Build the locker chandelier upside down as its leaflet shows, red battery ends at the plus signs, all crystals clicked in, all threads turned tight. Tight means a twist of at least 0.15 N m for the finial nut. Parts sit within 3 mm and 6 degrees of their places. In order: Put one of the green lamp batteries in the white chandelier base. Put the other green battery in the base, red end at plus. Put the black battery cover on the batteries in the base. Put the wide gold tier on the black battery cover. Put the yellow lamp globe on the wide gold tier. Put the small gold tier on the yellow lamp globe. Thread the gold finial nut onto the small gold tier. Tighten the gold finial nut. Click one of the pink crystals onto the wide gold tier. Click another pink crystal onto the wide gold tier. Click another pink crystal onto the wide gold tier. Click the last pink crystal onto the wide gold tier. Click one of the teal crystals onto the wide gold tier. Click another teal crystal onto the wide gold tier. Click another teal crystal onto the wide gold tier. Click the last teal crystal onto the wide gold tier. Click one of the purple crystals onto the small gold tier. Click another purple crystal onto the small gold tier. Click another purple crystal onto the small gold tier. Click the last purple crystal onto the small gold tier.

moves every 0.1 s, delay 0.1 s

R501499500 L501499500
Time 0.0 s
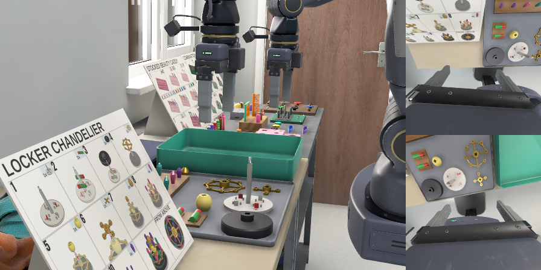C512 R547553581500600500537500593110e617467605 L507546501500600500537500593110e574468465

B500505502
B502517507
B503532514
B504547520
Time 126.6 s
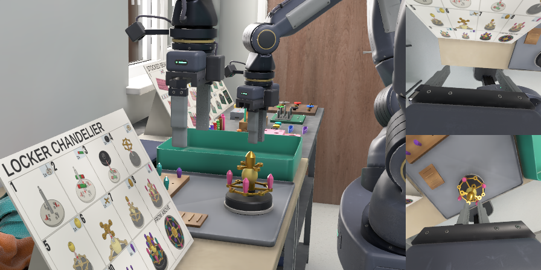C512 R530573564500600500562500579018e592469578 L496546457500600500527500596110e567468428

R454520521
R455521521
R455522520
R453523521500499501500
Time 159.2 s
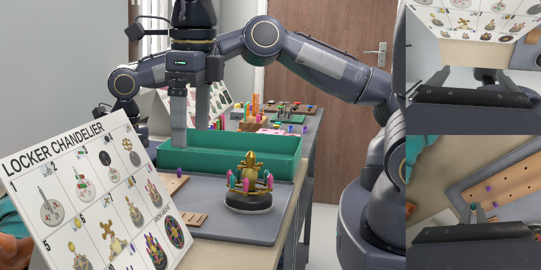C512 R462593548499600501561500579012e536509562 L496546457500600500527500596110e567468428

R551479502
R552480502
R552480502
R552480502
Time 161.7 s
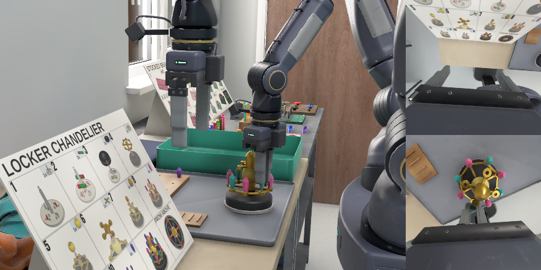C512 R536593553500600500562500579012e579473576 L496546457500600500527500596110e567468428

R501503500
hold
hold
hold
R501502500
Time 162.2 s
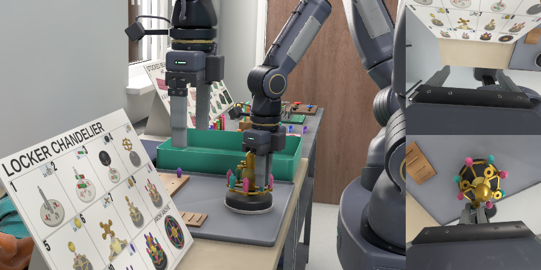C512 R536595553500600500562500579012e577473575 L496546457500600500527500596110e567468428

R501504500
R501505500e495504502
R501507500e494504502
R501507500500500500500e494504501
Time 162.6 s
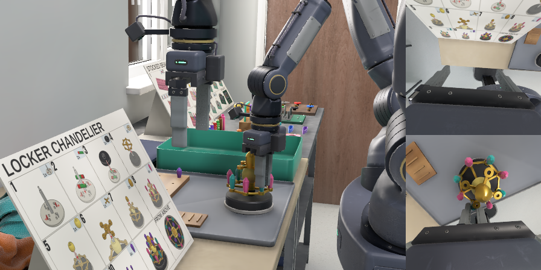C512 R536595553500600500562500579012e577474575 L497546457500600500527500596110e567468428

hold
R501503500
R501501501
R501498500
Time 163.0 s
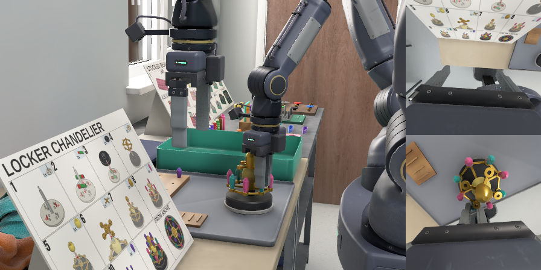C512 R536596553500600500562500579012e577474576 L496546457500600500527500596110e567468428

R501496500
hold
hold
R501497500
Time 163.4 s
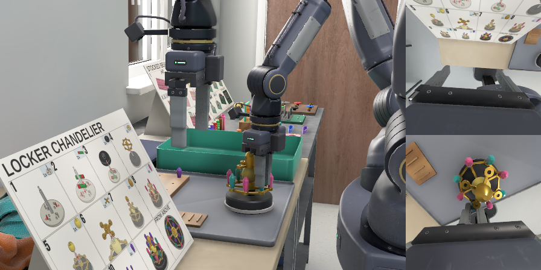C512 R536595553500600500562500579012e577474576 L496546457500600500527500596110e567468428

hold
R501498500
R501500500
R501502500501500501510
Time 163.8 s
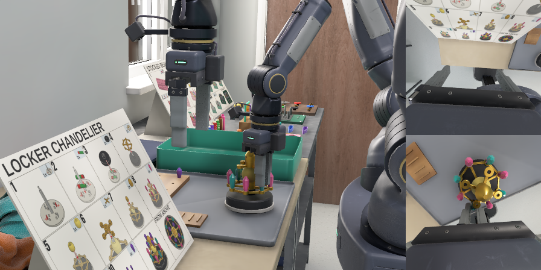C512 R536595553500600500562500579012e578474576 L496546457500600500527500596110e567468428

R501501500501500501506
R501500501500500500500
hold
hold
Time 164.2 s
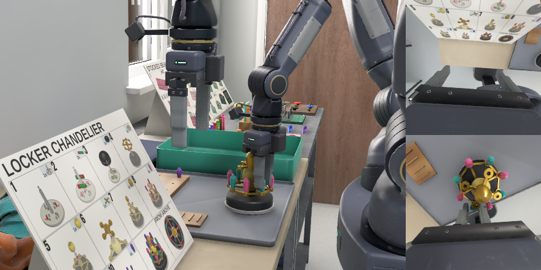C512 R536595553500600500562500579022e577474576 L496546457500600500527500596110e567468428

hold
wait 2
R501492500
R500483500
R500467500
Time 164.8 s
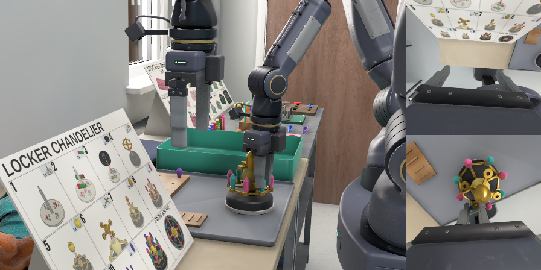C512 R536594553500600500562500579018e578474576 L496546457500600500527500596110e567468428

R497457500
R482459502
R465472504500500500505
R451490505
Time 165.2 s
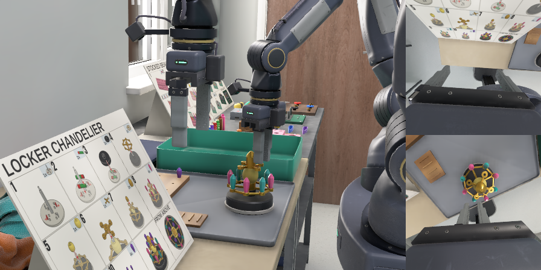C512 R533580553499600500562501579018e588470577 L497546457500600500527500596110e567468428

R447505506
R446514506
R447516506
R447517505
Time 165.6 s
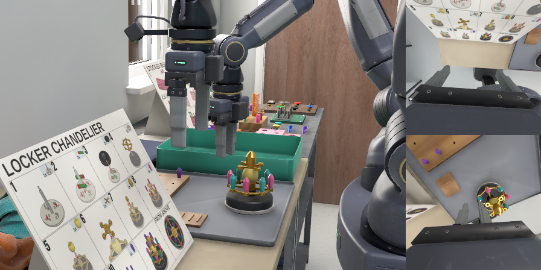C512 R511579555500600500562500579023e573476576 L496546457500600500527500596110e567468428

R446518506
R445518506
R447519506
R454524505501499501500
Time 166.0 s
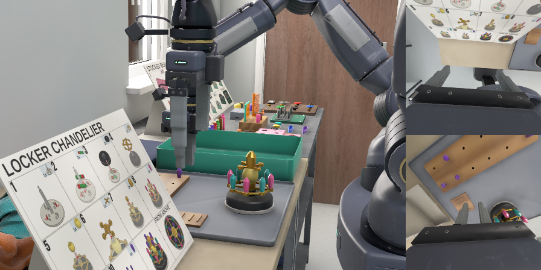C512 R489586556500600500562500579023e555488573 L496546457500600500527500596110e567468428

R462530505
R478528503
R491521501500500501500e488519502
R499511500
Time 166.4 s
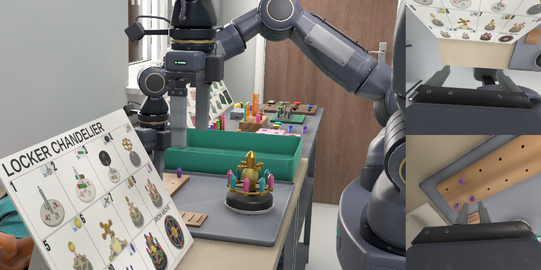C512 R473597557500600500561499579023e542502570 L496546457500600500527500596110e567468428

R501504501
hold
hold
R501505500
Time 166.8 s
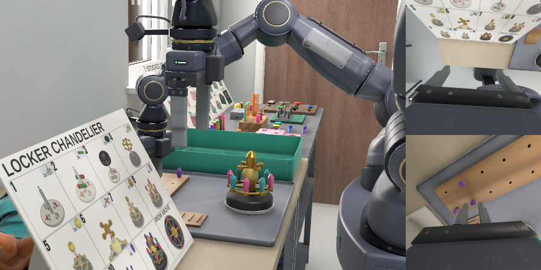C512 R473600558500600500561500579023e541504571 L496546457500600500527500596110e567468428

R501510500
R501514500
R501513500
R501509500
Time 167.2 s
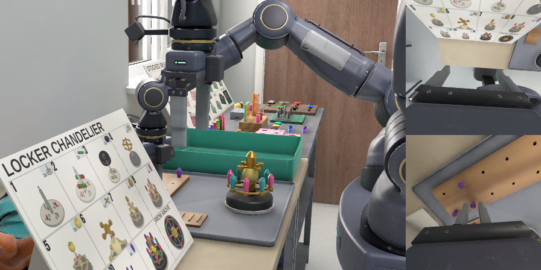C512 R473605557500600500561500579023e540506571 L496546457500600500527500596110e567468428

hold
hold
R501499500500500500477
hold
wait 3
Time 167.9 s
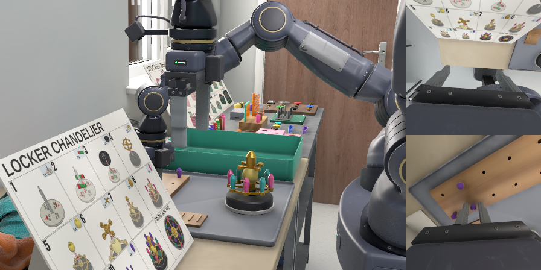C512 R473606557500600500561500579023e539507571 L496546457500600500527500596110e567468428

hold
hold
hold
R501491500
R504483501
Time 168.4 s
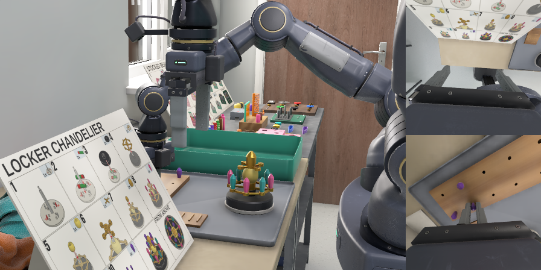C512 R473606557500600500561500579012e539507571 L496546457500600500527500596110e567468428

R518475503
R535473507
R547473509
R552475510
